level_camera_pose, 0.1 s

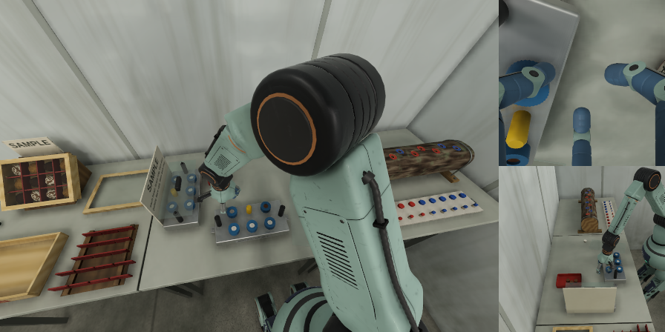R -92 619 358, 0 99 16, 1 -16 99, 49, tips 0 -35 147, 28 15 146, -27 16 147. Base. Camera 1519, 0 75 66, 100 0 0
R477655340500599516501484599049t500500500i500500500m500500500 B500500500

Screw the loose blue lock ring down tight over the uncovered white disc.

R483655343500599516500484599044t500507499
